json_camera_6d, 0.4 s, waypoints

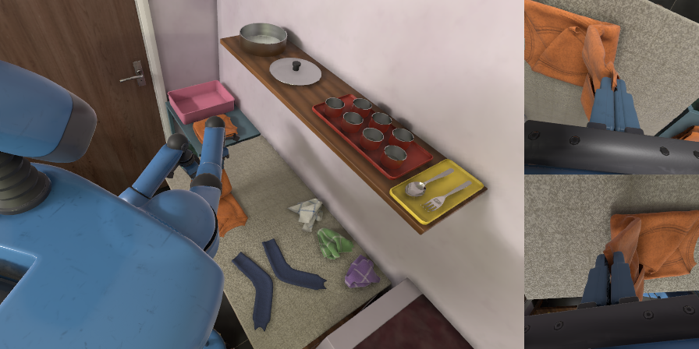R -188 -35 1323, -3 68 73, 65 57 -51, 8. L -279 20 1265, 11 59 80, -65 -57 50, 5. Base. Camera 1147, 7 -66 -75
{"right": {"position": [-0.188, -0.035, 1.323], "rotation": [0.759, -0.458, 0.462, 0.650, 0.567, -0.505], "gripper": 0.008}, "left": {"position": [-0.279, 0.020, 1.265], "rotation": [-0.752, 0.575, -0.321, -0.650, -0.568, 0.505], "gripper": 0.005}, "base": [0.000, 0.000, 0.000]}

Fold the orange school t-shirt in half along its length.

{"right": {"position": [-0.188, -0.035, 1.323], "rotation": [0.759, -0.459, 0.462, 0.650, 0.567, -0.505], "gripper": 0.008}, "left": {"position": [-0.280, 0.019, 1.267], "rotation": [-0.752, 0.575, -0.321, -0.650, -0.567, 0.506], "gripper": 0.002}, "base": [0.000, 0.000, 0.000]}
